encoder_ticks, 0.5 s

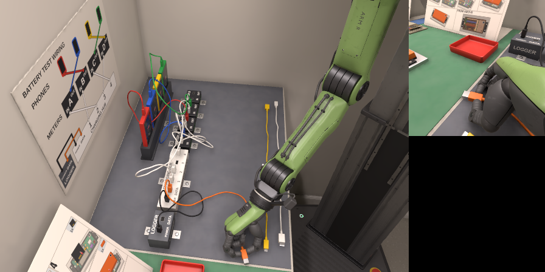R joints -1 -3 65 -16 43, 484 -107 -3, 30 45 -84, 83 -55 0, 2, tips 17 34 106, 19 59 108, 7 44 69, -10 40 61. Torso joints 925. Base. Camera 808 88 824, -47 -50 -73, -72 69 0
2033,2019,2785,1870,2543,2,17,34,106,19,59,108,7,44,69,-10,40,61,925,0,0,2048

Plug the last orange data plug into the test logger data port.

2017,2035,2854,1853,2435,0,19,46,99,21,44,100,7,44,63,-10,41,57,925,0,0,2048
